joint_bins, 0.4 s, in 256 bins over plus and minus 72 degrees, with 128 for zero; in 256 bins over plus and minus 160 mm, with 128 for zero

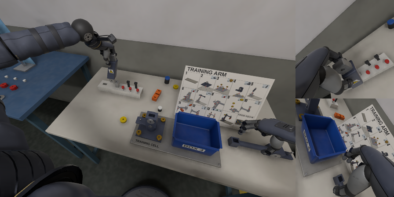R joints 75 84 -83 125 88 -47 -6, 431 -279 201, 0 0 -100, 70 71 0, 70, tips 15 4 124, 24 89 126, 7 89 125, -10 40 66, -22 39 59. L joints 110 67 -110 94 76 -57 37, 605 398 282, 1 0 -100, -100 -8 -1, 26, tips 15 -25 124, 23 -66 125, 6 -67 125, -10 -42 56, -22 -42 51. Torso joints 700. Base. Head 19 48. Camera 125 26 649, 63 22 -75, 33 -94 0

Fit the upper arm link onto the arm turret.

128 128 128 128 128 128 128 185 128 128 128 128 128 128 128 128 128 128 128 128 128 128 128 131 123 132 157 117 112 162 31 128 128 128 128 128 128 128 128 128 128 128 128 128 128 128 129 128 128 128 128 128
